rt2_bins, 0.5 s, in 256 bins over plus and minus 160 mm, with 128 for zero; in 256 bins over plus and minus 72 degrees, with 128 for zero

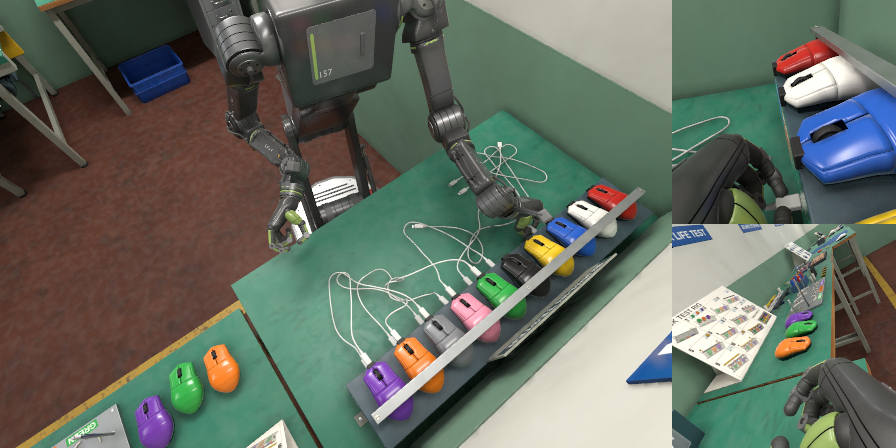R 407 -261 105, 92 16 -35, 17 -99 -1, 10, tips 17 29 107, 18 65 108, 6 43 74, -10 40 66, -22 39 59. L 566 357 34, 43 23 -87, 40 -92 -5, 1, tips 15 -35 106, 18 -58 110, 7 -45 63, -10 -43 56, -22 -42 51. Base. Camera 778 -252 855, -47 13 -87, 36 93 -5

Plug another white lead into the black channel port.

0 128 128 128 128 128 128 228 128 128 128 128 128 128 128 128 128 128 128 128 128 128 128 127 127 127 128 129 127 254 128 128 128 128 129 127 128 128 128 128 128 128 128 128 128 128 128 128
